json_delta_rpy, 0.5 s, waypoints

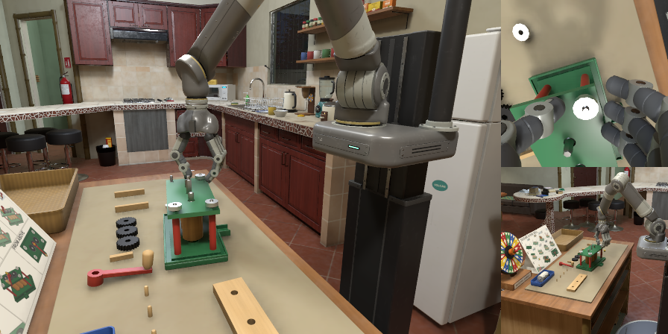R 472 -183 162, 0 0 -100, -84 54 0, 44, tips 0 -34 176, 30 32 178, 0 33 178, -30 32 178. Base. Camera 754 646 412, -46 -85 -26, -88 47 0

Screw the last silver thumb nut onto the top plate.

{"arm": {"position": {"x": 10.6, "y": -21.8, "z": 34.5}, "rotation": {"roll": 0.0, "pitch": -0.1, "yaw": 27.3}, "grip": 0.25, "thumb": {"thumb_x": 0.0, "thumb_y": 5.2, "thumb_z": -1.1}, "index": {"index_x": 0.0, "index_y": -2.6, "index_z": 0.0}, "middle": {"middle_x": 0.0, "middle_y": -3.6, "middle_z": 0.0}, "ring": {"ring_x": 0.0, "ring_y": -3.2, "ring_z": 0.0}}, "base": {"forward": 0.1, "left": 0.0, "turn_left": 0.0}}
